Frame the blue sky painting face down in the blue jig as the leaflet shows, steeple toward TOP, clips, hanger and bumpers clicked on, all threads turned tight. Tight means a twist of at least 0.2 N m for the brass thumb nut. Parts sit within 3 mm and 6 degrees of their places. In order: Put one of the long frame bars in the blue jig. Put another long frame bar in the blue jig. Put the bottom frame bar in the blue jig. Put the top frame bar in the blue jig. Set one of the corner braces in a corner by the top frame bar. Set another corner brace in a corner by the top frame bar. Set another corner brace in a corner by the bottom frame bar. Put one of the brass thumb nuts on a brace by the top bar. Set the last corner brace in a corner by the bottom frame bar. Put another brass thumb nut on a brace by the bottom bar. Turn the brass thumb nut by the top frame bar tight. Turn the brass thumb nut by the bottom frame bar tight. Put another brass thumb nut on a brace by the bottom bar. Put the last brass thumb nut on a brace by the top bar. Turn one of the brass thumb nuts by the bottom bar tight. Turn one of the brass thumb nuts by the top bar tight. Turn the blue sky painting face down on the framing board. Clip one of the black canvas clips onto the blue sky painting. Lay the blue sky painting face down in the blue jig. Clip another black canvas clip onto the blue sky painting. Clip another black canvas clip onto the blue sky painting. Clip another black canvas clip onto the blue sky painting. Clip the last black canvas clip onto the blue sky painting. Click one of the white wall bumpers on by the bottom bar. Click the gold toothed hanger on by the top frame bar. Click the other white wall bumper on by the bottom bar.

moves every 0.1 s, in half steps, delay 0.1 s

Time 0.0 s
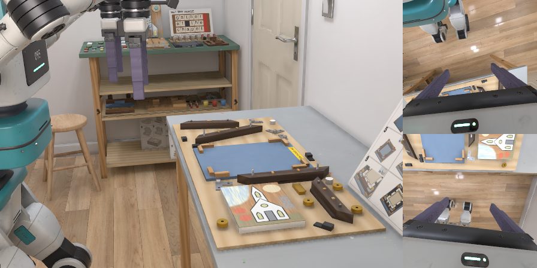C520 R464578533500600500504500400128e430523468 L435586612500600500496500600128e407530680

hold
B503500501
B513500505
B525500510
B537500514
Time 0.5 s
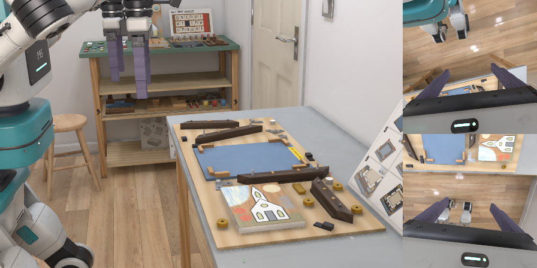C520 R467577535500600500505500400128e433523468 L438585613500600500495500600128e408530680

B547501517
B555501521
B561501523
B563501524
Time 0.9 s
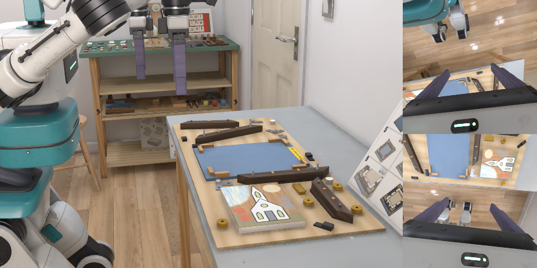C520 R491578542500600500511500401128e457523473 L457585619500600500489500599128e421530684

B563502524
L499500501 B561502523
B556501521
B548501519
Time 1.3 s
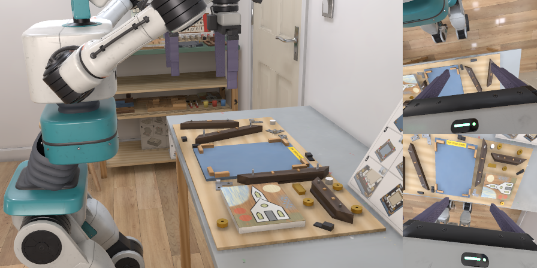C520 R519578554500600500518500402128e491523483 L480586628500600500482500598128e440530691

B539501515
B528500511
B516500506
hold
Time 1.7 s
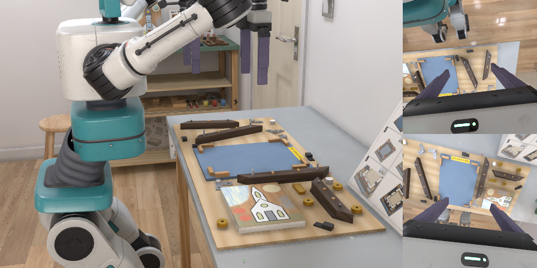C520 R535578562500600500522500402128e513523491 L493586634500600500478500598128e451530696

hold
hold
L501500499
hold
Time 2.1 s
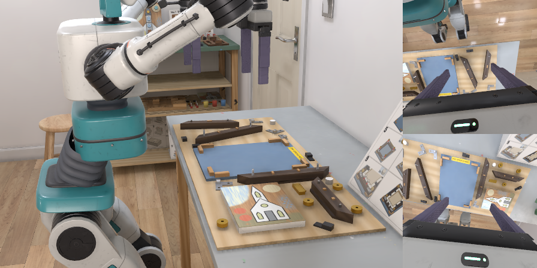C520 R535578562500600500522500402128e514523491 L493585634500600500478500598128e452530696

hold
hold
R504518496500500500460 L508520500500496500460
R511538489500502500460 L523544500500492500460
R518566481500502500460 L540574499500488500460
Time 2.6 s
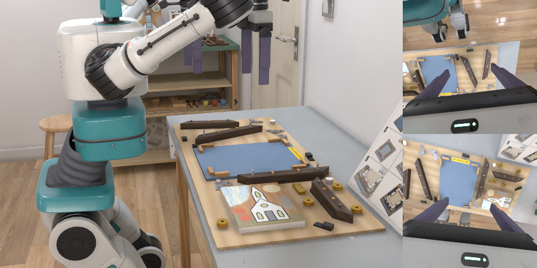C520 R535579562500600500522500402128e514524491 L493587634500600500477500597128e453531696

R522588474500502500500 L552598498500484500460e538530495
R526598470500504500460 L558610498500482500460e542530491
R526600470500504500460 L558612498500482500460
R525600471500502500463e508542477 L557612499499482499479
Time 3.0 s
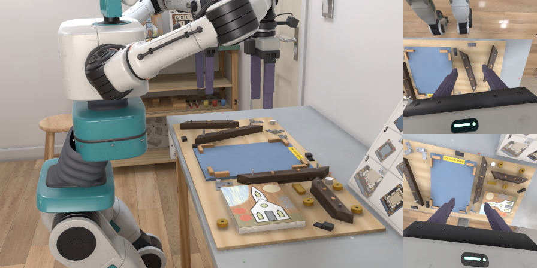C520 R540597557500600500520500402082e517533485 L504607634499600500466500594066e461537695

R528600471500502500500e507540482 L554608499500482497500
R528600471500504500500e507542484 L537588499500488497500
R525600471 L520562500500494497500
R517584480 L508538500
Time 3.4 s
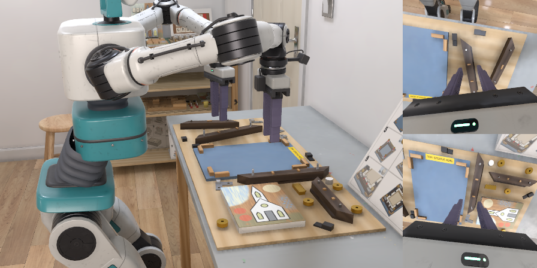C520 R546619550499600500517500402045e518542481 L514629633499600500455499590045e470546691

R510564487 L503522500
R504540496 L500510500500500500500
R501524499
hold
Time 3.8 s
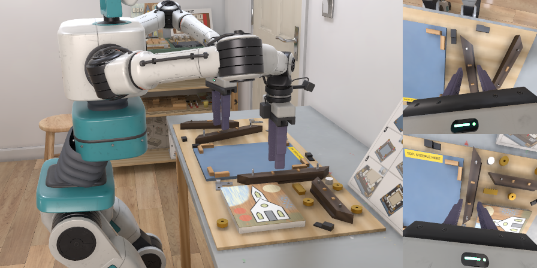C520 R549634547499600500517500401045e520549480 L515635633500600500454500589045e472548691

R500502500500502500500
hold
hold
hold
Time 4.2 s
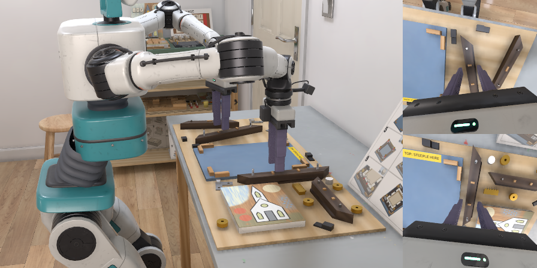C520 R549635547499600500516500401045e520550480 L515635633500600500454500589045e472548691

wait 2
R499510501 L500512500
R499522501 L497522500
R499530501 L497528500
R500530500501500499500 L499528501
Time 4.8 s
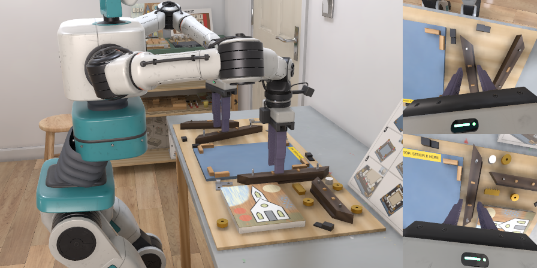C520 R549637547499600500516500401045e520551481 L515638633500600500454500589045e472549691

R500524500 L500524500
R500516500 L500518500
L500510500
R500502500
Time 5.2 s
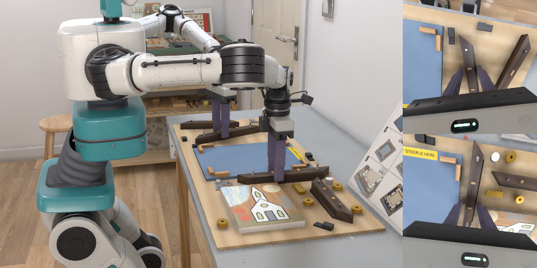C520 R548643547500600500516500401045e521553481 L515643633500600500454500589045e473552691

hold
R500500500500500500460 L500498500500500500460
R500500500500500500460 L500498500500500500460
R500500500500500500460 L500500500500500500460
R500500500500500500461
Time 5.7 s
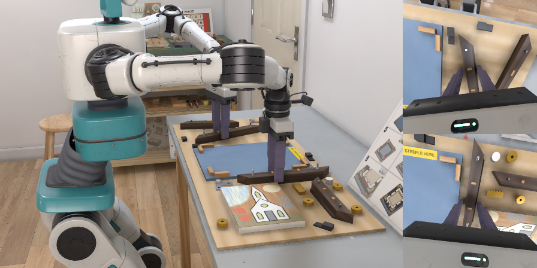C520 R548643547500600500516500401039e521553481 L515643633500600500454500589045e473552691

hold
L500500500500500500473
hold
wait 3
R500482500
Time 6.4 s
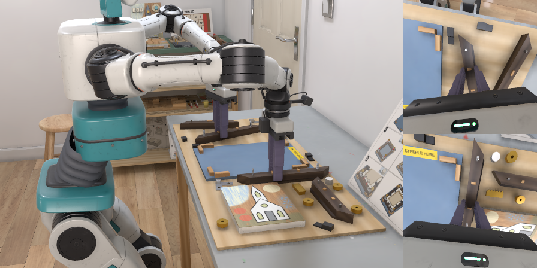C520 R548643547500600501516501401027e521553481 L515643633500600500454500589027e473552691

R500462500e496476499
R500446500
R500444503499504499500
R500454506500534500500
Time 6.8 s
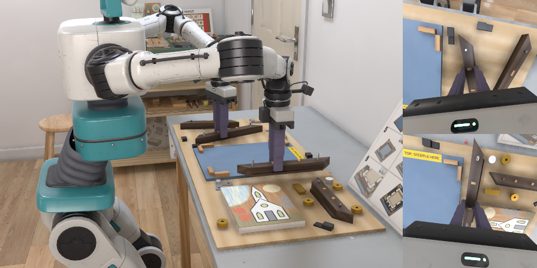C520 R548634547500600501516500401027e520550480 L515643633500600500454500589027e473552691

R497468509500568500500
R497478511500588500500
R499482516500594500500e502480516
R497486520500598500500e503478520
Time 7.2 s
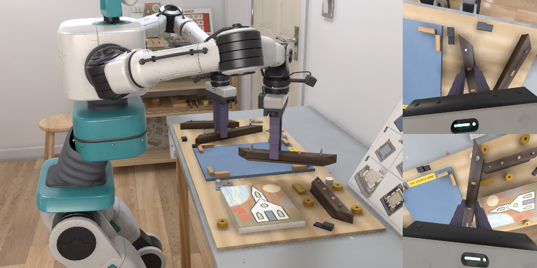C520 R548628550500600500464500407027e519546481 L515643633500600500454500589027e473552691

R496490524500598500500e505480524
R498494525501598499500
R496498524501598499500
R495500523500600500500
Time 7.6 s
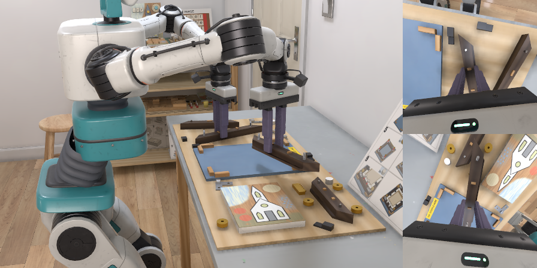C520 R547626555501600500410500456027e520542486 L515643633500600500454500589027e473552691

R498500523500600500500e503484525
R499498524501598499500e503484525
R495500526501598499500e503484525
R495502526500598500500e503484528
